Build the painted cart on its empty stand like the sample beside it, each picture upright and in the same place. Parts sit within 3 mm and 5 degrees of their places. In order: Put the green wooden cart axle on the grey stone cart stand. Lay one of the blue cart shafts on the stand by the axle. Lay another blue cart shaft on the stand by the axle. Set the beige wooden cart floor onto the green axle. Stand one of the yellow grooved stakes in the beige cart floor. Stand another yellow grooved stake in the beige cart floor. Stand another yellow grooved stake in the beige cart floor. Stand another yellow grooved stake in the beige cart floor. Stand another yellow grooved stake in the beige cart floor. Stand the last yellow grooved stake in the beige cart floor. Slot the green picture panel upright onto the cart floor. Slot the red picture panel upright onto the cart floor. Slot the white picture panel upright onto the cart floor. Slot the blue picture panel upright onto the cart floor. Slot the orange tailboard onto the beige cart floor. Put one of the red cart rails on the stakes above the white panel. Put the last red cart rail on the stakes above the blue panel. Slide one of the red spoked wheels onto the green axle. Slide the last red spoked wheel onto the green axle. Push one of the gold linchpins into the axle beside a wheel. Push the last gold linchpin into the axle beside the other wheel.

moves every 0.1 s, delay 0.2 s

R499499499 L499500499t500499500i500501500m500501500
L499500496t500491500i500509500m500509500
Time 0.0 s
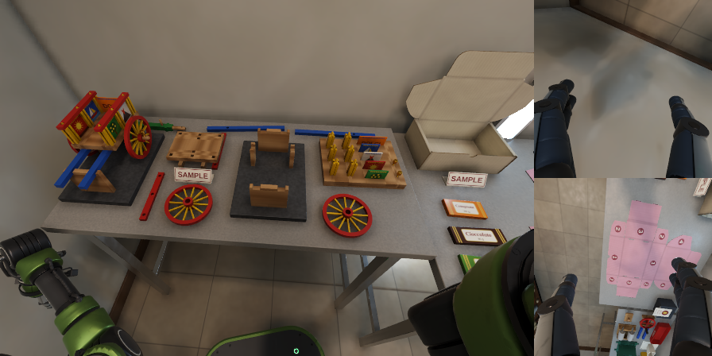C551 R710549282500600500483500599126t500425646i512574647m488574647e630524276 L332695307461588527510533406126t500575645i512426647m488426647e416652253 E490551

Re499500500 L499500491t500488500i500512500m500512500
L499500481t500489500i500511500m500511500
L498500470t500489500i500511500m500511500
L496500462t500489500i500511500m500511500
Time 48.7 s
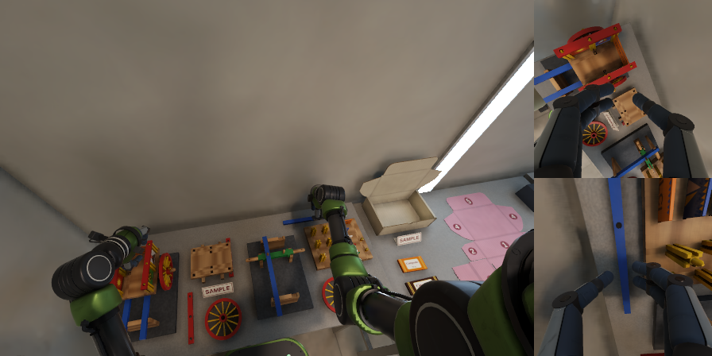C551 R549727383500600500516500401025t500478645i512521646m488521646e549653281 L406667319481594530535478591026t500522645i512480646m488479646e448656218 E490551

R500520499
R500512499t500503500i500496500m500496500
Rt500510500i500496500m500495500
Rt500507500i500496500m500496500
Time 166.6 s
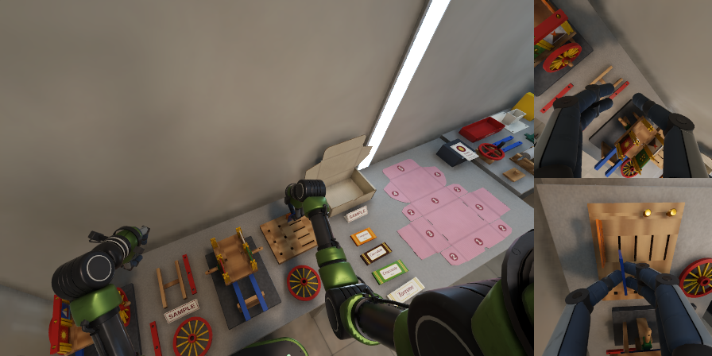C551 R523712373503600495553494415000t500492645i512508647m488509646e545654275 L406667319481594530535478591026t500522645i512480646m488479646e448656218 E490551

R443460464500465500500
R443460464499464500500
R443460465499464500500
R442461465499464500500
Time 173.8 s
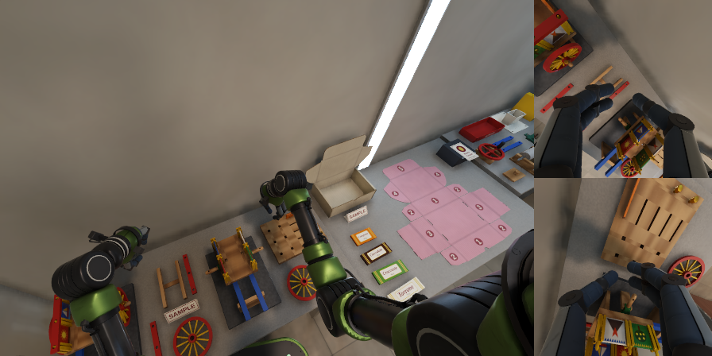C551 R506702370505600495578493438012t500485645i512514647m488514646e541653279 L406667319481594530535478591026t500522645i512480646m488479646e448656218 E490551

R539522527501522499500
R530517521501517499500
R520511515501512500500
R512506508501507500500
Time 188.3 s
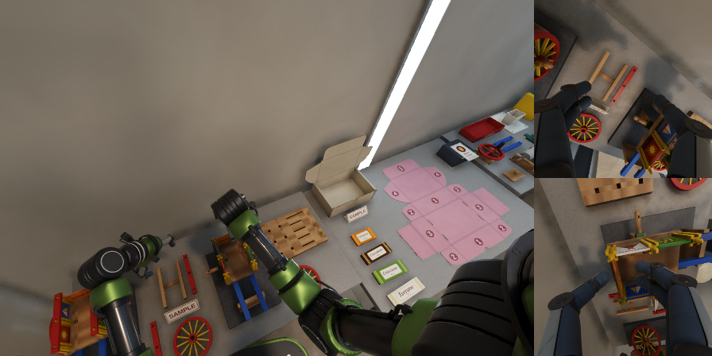C551 R471691345502600493532493406043t500469645i512529647m488529647e532654270 L413693321495598520563488577083t500551646i512450647m488450647e446657222 E490551

R580496494502520503500t500473500i500527500m500527500 L517556505490522500500
R580496494502520502500t500483500i500518499 L515548505492519500500t500497500
R578496494502520501500t500490500i500509499m500511499 L511537504494515501500t500491499i500507499m500507499
R575497494502520501500t500496499i500503499 L508526502496510501500t500497500i500502500m500502500
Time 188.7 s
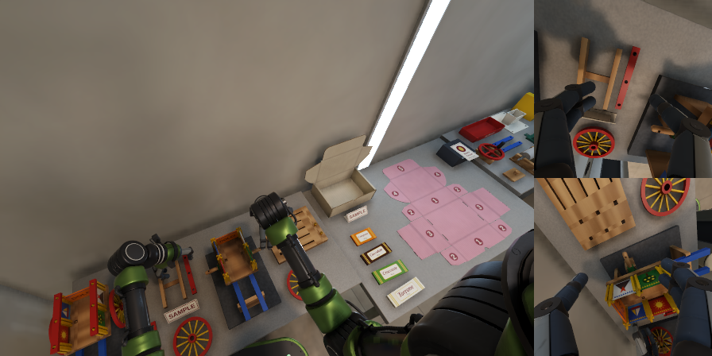C551 R498689344496600496508496400110t500436646i512565648m488563647e545657258 L420717324500600507583497555074t500546646i512455647m488455647e440658232 E490551

R568497495502518501500 L505514501498506500500t500502500i500499500m500499500
R560498495502515501500m500501500 L502506500499502500500
R547498496502512500500t500499500
R532499497502508500500 L500500499500500500500
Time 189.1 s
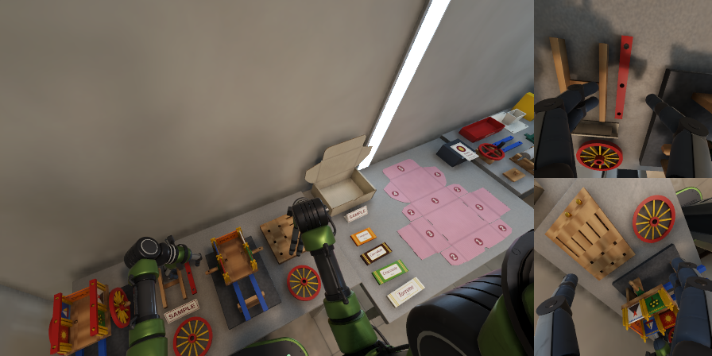C551 R525687342493600499484498401126t500426645i512574647m488573647e550657246 L423728325499600500591500542067t500542646i512458647m488457647e438657237 E490551

R518499498501505500500
R508499499
hold
hold
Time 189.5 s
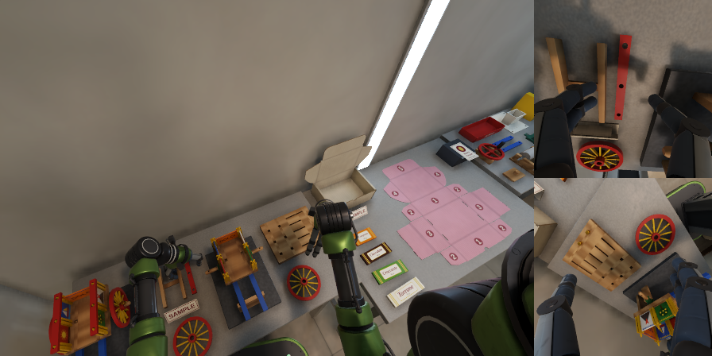C551 R538687341492600502473500404126t500425645i512574646m488574647e550657241 L423728325500600500591500542072t500545646i512456647m488456647e438657238 E490551

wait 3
L500499500
R500500500
hold
L500499499
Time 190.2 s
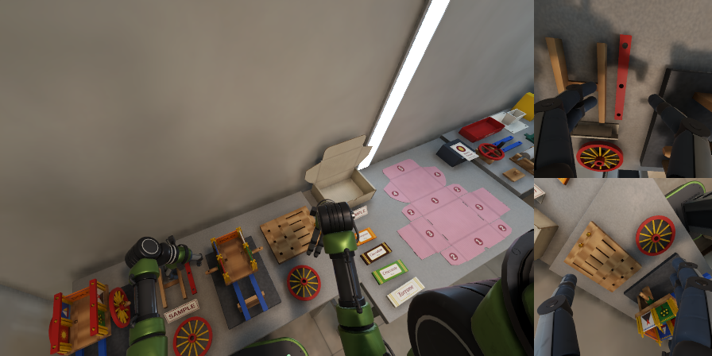C551 R538687341492600502472500404126t500425645i512574646m488574647e550657241 L423728325500600500591500542072t500545646i512456647m488456647e438657238 E490551

hold
hold
L503498500502500496500
L507498502504500491500
L511503503506500486500
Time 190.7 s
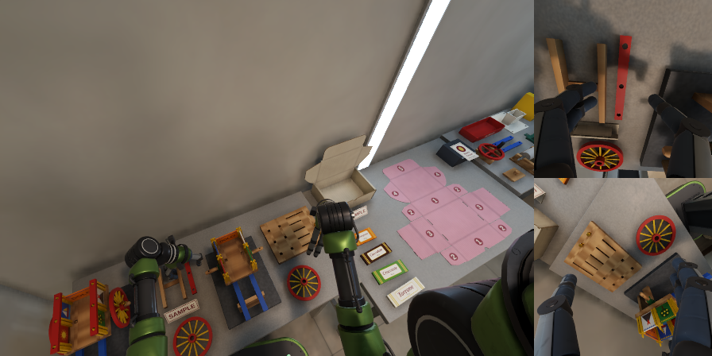C551 R538687341492600502472500404126t500425645i512574646m488574647e550657241 L423728325500600500591500542072t500545646i512456647m488456647e438657238 E490551

L512509504507500485500
L509516502505500488500
L504519501503500494500
L502516500
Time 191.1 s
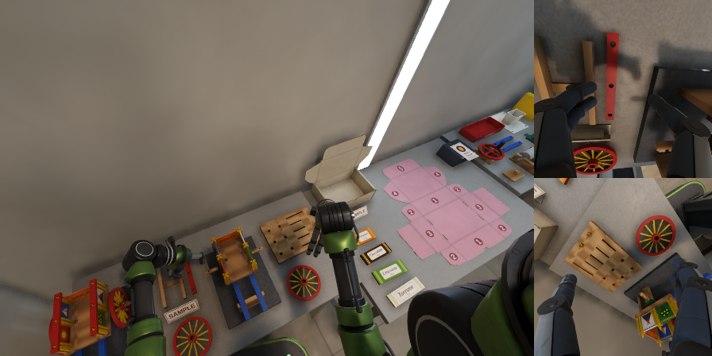C551 R538687341492600502472500404126t500425645i512574646m488574647e550657241 L426729326513599506590485541072t500545646i512456647m488456647e437657239 E490551

L501511500
L502505500
L503502500
L506501501
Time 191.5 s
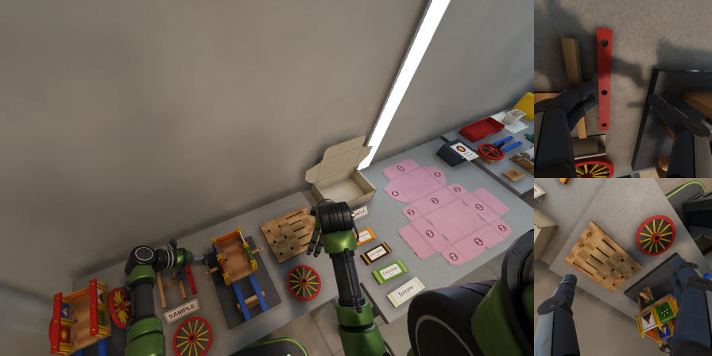C551 R538687341492600502472500404126t500425645i512574646m488574647e550657241 L428735327519598508589480541071t500545646i512456647m488456647e436657240 E490551

L509500503
L511500504
L511499504
L509499504
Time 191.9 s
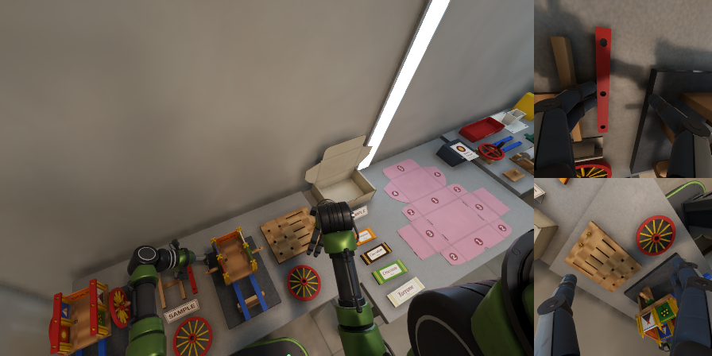C551 R538687341492600502472500404126t500425645i512574646m488574647e550657241 L429736328518598508589480541072t500545646i512456647m488456647e436657241 E490551

L507498503
L503495501
L501491499t500497495i500504495m500504495
L498486497499500502500t500488484i500512484m500512484
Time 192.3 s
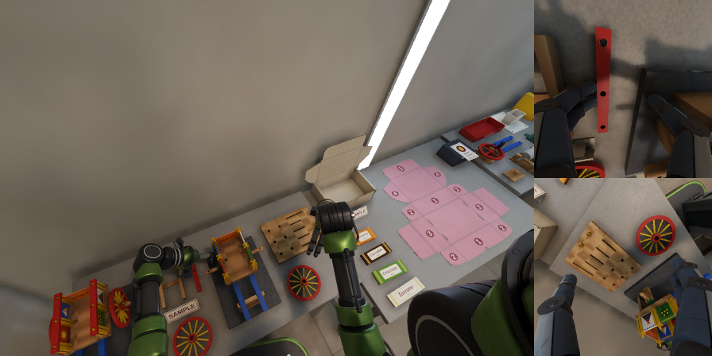C551 R538687341492600502472500404126t500425645i512574646m488574647e550657241 L433736329518598508589480541072t500545646i512456647m488456647e437657241 E490551

L494483497498500506500i500511485m500512485
L490485496496500510500t500489490i500510490m500510490
L488489494494500513500t500490496i500510497m500510497
L489493494494500512500t500490499i500510499m500509499
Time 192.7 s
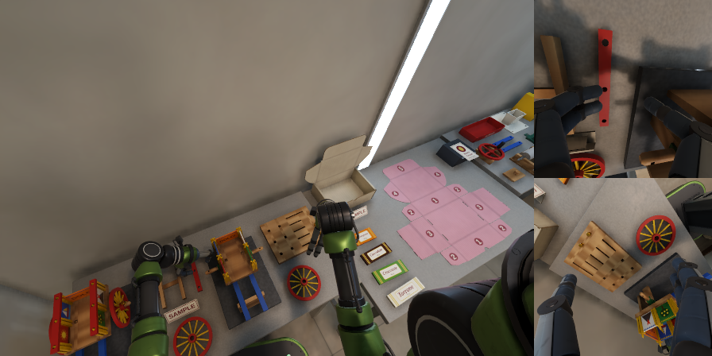C551 R538687341492600502472500404126t500425645i512574646m488574647e550657241 L432731329516598507589482541050t500534633i512468634m488468634e437657240 E490551

L491495495495500510500t500496498i500503499m500503499
Lt500497500i500503500m500503500
Lt500497499i500502499m500503499
Lt500493497i500505498m500505498
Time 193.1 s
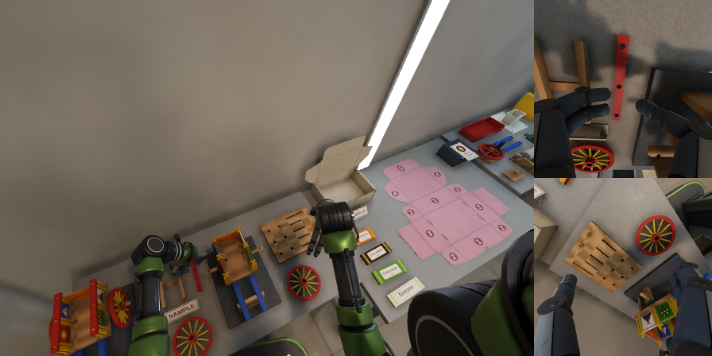C551 R538687341492600502472500404126t500425645i512574646m488574647e550657241 L428728327502600501591498542030t500524629i512477631m488477631e438657239 E490551

Lt500499500i500501500m500501500
hold
Li500499501m500499501
hold
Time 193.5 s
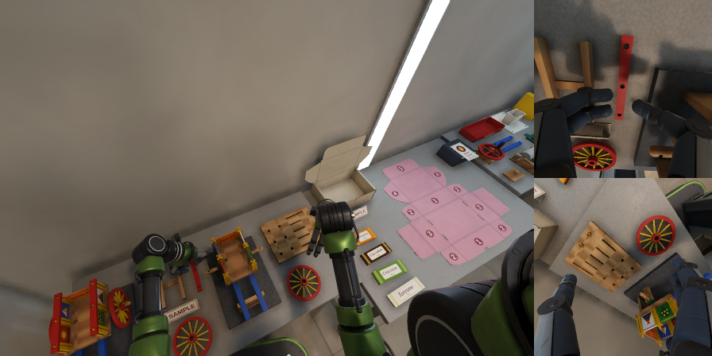C551 R538687341492600502472500404126t500425645i512574646m488574647e550657241 L427728327500600500591500542024t500521629i512479630m488479630e438657239 E490551

L500500499
L500504499
L500510499
L500519499
L500526498
L500529498
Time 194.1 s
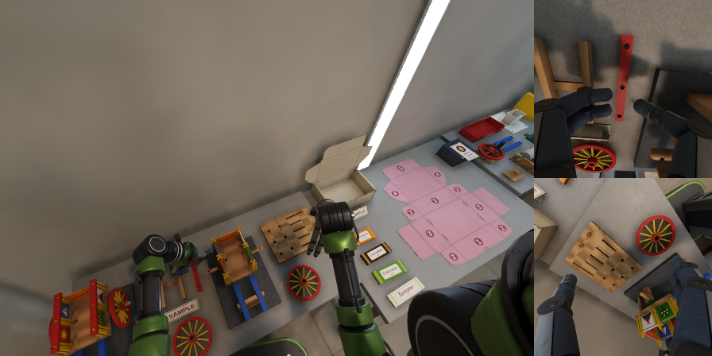C551 R538687341492600502472500404126t500425645i512574646m488574647e550657241 L427730327500600500591500542026t500522629i512479630m488479630e438657239 E490551

L500527499
L500520500
L500512499
hold
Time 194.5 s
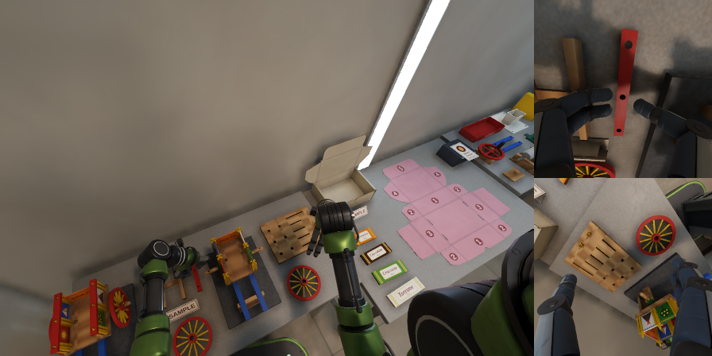C551 R538687341492600502472500404126t500425645i512574646m488574647e550657241 L427739327500600500591500542026t500522629i512479630m488479630e437657241 E490551

L500501499
hold
Lt500497501i500504500m500504500
Lt500496501i500505500m500505500
